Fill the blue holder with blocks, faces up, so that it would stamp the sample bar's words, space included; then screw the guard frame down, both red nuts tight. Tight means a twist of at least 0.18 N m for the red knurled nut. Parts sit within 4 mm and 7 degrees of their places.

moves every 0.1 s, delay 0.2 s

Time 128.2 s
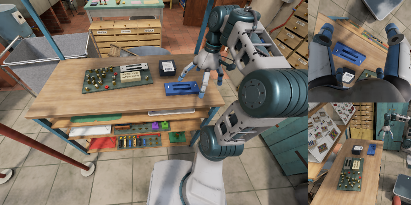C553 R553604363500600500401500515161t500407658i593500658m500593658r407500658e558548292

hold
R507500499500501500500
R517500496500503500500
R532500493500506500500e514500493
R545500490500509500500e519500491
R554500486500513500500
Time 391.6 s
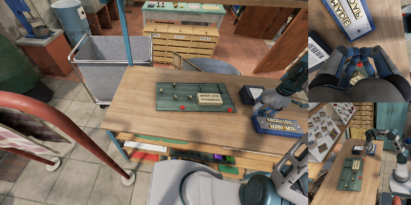C553 R636640342500600500401500487006t500488658i512500659m500512659r488500659e602559281

R468497524500541500500t500496500
R465498526500549500500
R466500525499551500500
R472507521500545500500
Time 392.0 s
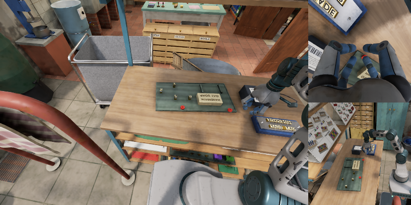C553 R627639349500600500403500526033t500474657i526500657m500526657r474500658e598558285

R479516516500537500500e495506514
R488520509500526501500
R496519503500516501500
R500512501501507500500
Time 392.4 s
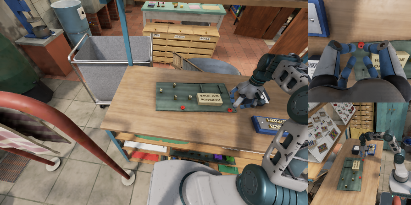C553 R615642358501600500440501580034t500474657i526500657m500526657r474500658e594559292

R500505500
hold
R500500499500500500500
Re500506498
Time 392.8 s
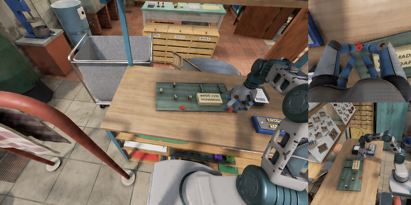C553 R614648359500600500453500588034t500474657i526500657m500526657r474500658e595560293

R501506501500497500500
R503515503500494501500
R503518504500494501500
R502518502500497500500
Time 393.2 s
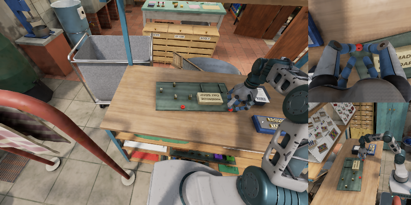C553 R614647359500600500451500587034t500474657i526500657m500526657r474500658e595561293

R500514500
R500509499
R500504503
R500501509
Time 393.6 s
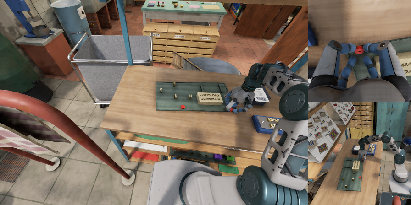C553 R614655360500600500446500584034t500474657i526500657m500526657r474500658e596563296

R500501513
R500501513
R500500513
R500500513
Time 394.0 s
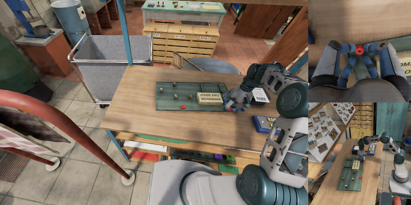C553 R614656363500600500447500585034t500474657i526500657m500526657r474500658e596564299

R500500509
hold
R500500499
R500501495
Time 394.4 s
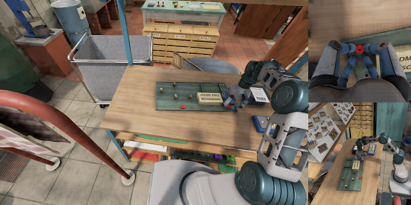C553 R615656368500600500447500585034t500474657i526500657m500526657r474500658e596566303

R500502495
R500502498
R500502500
hold
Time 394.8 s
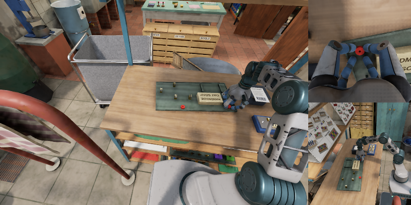C553 R615656367500600500447500585034t500474657i526500657m500526657r474500658e596566302

hold
R500501500
R500502500
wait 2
Rt500504500i495500500m500495500r505500500
hold
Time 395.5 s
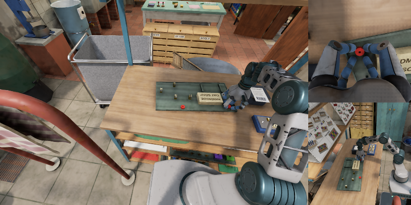C553 R615657367500600500447500585034t500474657i526500657m500526657r474500657e596566302

Rt500505500
Rt500499500i501500500m500495500r505500500
Ri501500500m500495500r505500500
Rm500495500r505500500
Rm500495500r505500500
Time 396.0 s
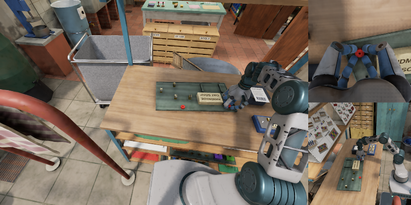C553 R615657367500600500447500585024t500478657i523500657m500521657r479500657e596566302

Rm500495500r505500500
Rt500502499i496500498m500497498r503500498
Rt500505498i491500497m500493496r507500496
R500496499t500505498
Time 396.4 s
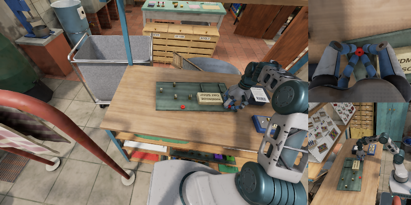C553 R615657367500600500447500585023t500475657i524500658m500517658r483500658e596566302

R500485499
R500473500500498500500i493500497
R500463499500495500500
R504463496500490500500
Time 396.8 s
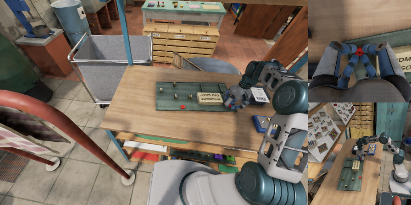C553 R615654367500600500447500585020t500477657i523500657m500516657r484500657e596565301

R510471490499486500500
R519483481499480500500
R529493472500472500500
R536499464500465500500
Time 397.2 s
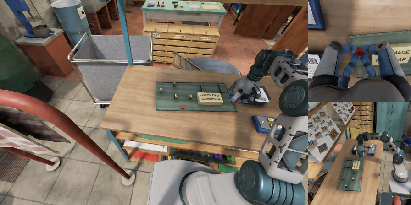C553 R617640365500600500436500577020t500477657i523500657m500516657r484500657e596561297

R539501461500461500500e514501473
R539501461500460500500
R538501462500463500500
R533504467499470500500
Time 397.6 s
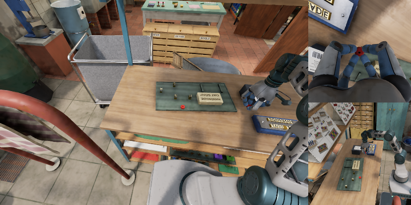C553 R631638351500600500407500537020t500477657i523500657m500516657r484500657e600559287

R526508474499479500500
R516511483500487500500
R508514492500494499500
R502513498500498499500
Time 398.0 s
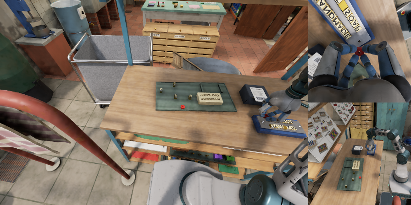C553 R645640337499600500400499494020t500477657i523500657m500516657r484500657e605560279

hold
hold
Ri493501497m499494497r506501497
hold
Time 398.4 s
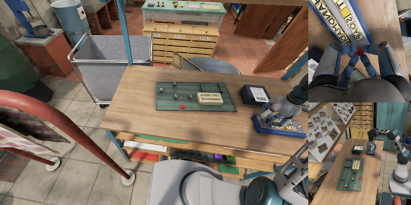C553 R647645334500600500401500488020t500477657i523500657m500516657r484500657e606561278

R499501501
R498503501500499500500i493501497m499495497r506501497
R497504502i493501497m499495497r506501497
R498505501i493501496m499494497r506501497
R500506500i493501496m499494497r506501497
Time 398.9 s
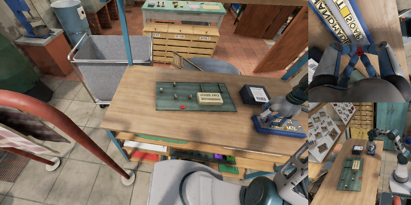C553 R646645335500600500401500487020t500477657i523500657m500516657r484500657e606561278

R500506500i493501497m499494498r506501497
R500506500i493501497m499494497r506501497
R500500500i493501498m499494498r506501498
Ri493501498m499495498r505501498
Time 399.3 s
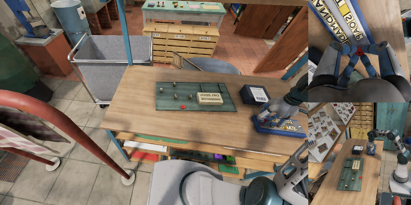C553 R646647335500600500401500487020t500477657i523500656m500516657r484500657e606561279

Ri493501497m499495497r506501497
Ri493501497m499494497r506501497
Ri493501497m498494497r506501497
Ri493501497m498494498r506501497
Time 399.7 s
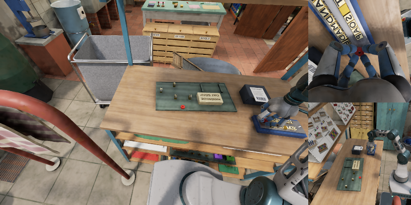C553 R646647335500600500401500487020t500477657i523500657m500516657r484500657e606561279

Ri493501497m498494498r506501497
R500503500i493501497m498494498r506501497
R500505500i493501497m498494497r506501497
R500500500i493501497m498494497r506501498
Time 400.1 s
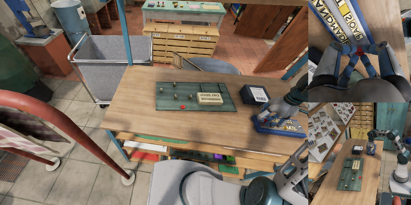C553 R646647335500600500401500487020t500477657i523500657m500516657r484500657e606561279

Ri493501497m498495498r505501498
Ri493501497m498494497r506501497
Ri493501497m498494497r507501497
Ri493501497m498494497r507501497
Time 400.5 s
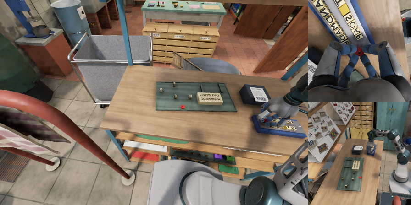C553 R646647335500600500401500487020t500477657i523500657m500516657r484500657e606561279

Ri493501497m498494497r506501497
Ri493501497m498494497r506501497
R500498500i493501497m498494497r506501497
R500493500i493501497m498494497r506501497
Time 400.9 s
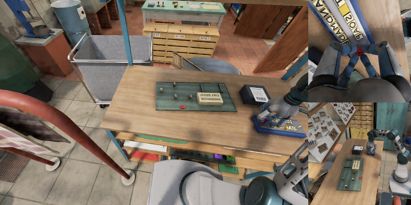C553 R646647335500600500401500487020t500477657i523500657m500516657r484500657e606561279

R500492500i493501497m498494497r506501497
Ri493502497m498494497r507502497
Ri493502497m498494497r507502497
Ri493502497m498494497r506502497
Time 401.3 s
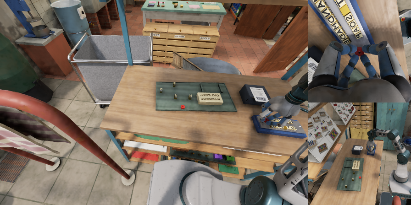C553 R646645335500600500401500487020t500477657i523500657m500516657r484500657e606560279

Ri493502497m498494497r506502497
Ri493502497m498494497r506502497
Ri493502497m498494497r506502497
R500501500i493502497m498494497r506502497
R500503500i493502497m498494497r506502497
R500505500i493502497m498494497r506502497
R500506500i493502497m498494497r506502497
R500506500i493502497m498494497r506502497
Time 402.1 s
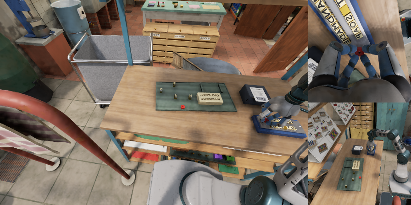C553 R646646335500600500401500487020t500477657i523500657m500516657r484500657e606561279

R500505500i493502497m498494497r506502497
R500500500i493502497m498495498r505502498
Ri493502497m498496498r505502498
R500500500i493502498m498494498r506502498
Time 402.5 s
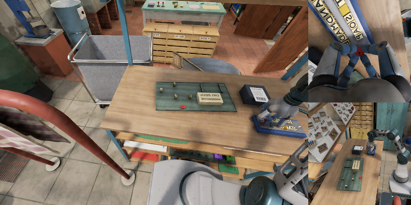C553 R646647335500600500401500487020t500477657i522500657m500516656r484500656e606561279

Ri493502497m498494497r507502497
Ri493502497m498494497r507502497
Ri493502497m498494497r506502497
Ri493502497m498494497r506502497
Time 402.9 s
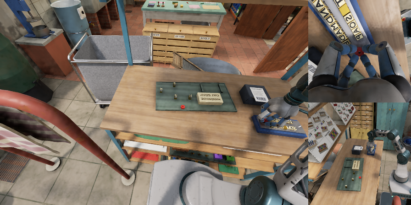C553 R646647335500600500401500487020t500477657i523500657m500516657r484500657e606561279

R500502500i493502497m498494497r506502497
R500505500i493502497m498494497r506502497
R500506500i493502497m498495498r505502498
R500500500i493502497m498496498r504502498
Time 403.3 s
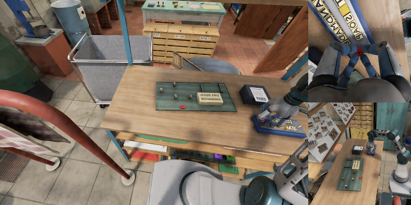C553 R646647335500600500401500487020t500477657i522500657m500516657r484500657e606561279

Ri494502497m498496498r504502498
Ri494502497m498494497r507502497
Ri494502497m498494497r507502497
Ri493502498m498494498r507502498
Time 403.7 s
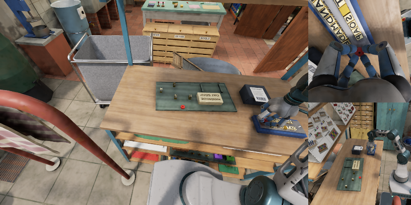C553 R646647335500600500401500487020t500477657i522500657m500516657r483500657e606561279

Ri493502498m498494498r506502498
Ri493502498m498494498r505502498
Ri493502497m498494497r506502497
Ri493502497m498494497r506502497
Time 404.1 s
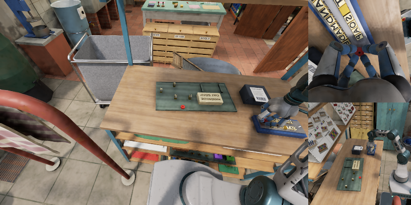C553 R646647335500600500401500487020t500477657i523500657m500516657r484500657e606561279

R500499500i493502497m498494497r506502497
Ri493502497m498494497r505502497
R501499501i493502497m498494497r506502497
R501498500i493502497m498494497r507502497
R500499499i493502497m498494497r507502497
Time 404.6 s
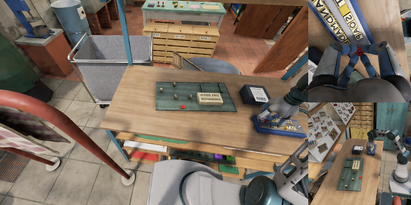C553 R646647335500600500401500487020t500477657i523500657m500516657r484500657e606561279

Ri493502497m498494497r507502497
Ri493502497m498494497r506502497
R500501500i493502497m498494497r506502497
Ri493502497m498494497r506502497
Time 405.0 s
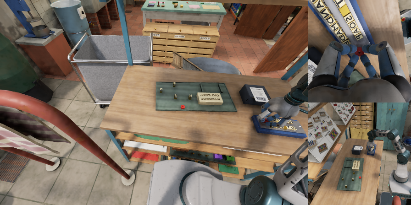C553 R646647335500600500401500487020t500477657i523500657m500516657r484500657e606561279

R500501500i493502497m498494497r506502497
R500501500i493502497m498494497r506502497
R500502500i493502497m498494497r506502497
Ri493502497m498494497r506502497
Ri493502497m498495498r505502498
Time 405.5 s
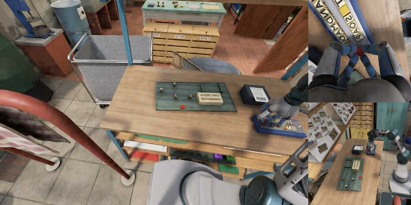C553 R646647335500600500401500487020t500477657i523500657m500516657r484500657e606561279

R499501500i493502497m498495498r505502498
R498500500i493502497m498495498r506502498
R498500501i493502497m498494497r507502497
R499499501i494502497m498494497r507502497
